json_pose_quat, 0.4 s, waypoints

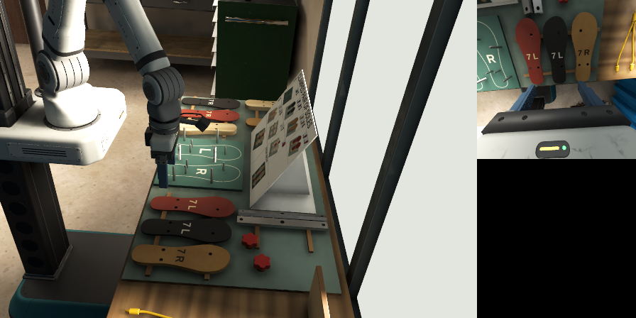R 403 -284 204, 0 0 -100, 0 -100 0, 85. Base. Camera 578 -1077 811, -1 82 -57, 100 5 6
{"arm": {"position": [0.403, -0.284, 0.204], "rotation": [0.001, -1.000, 0.000, 0.001], "gripper": 0.085}, "base": [0.000, 0.000, 0.000]}

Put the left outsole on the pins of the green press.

{"arm": {"position": [0.419, -0.291, 0.091], "rotation": [-0.001, -1.000, -0.004, 0.006], "gripper": 0.079}}
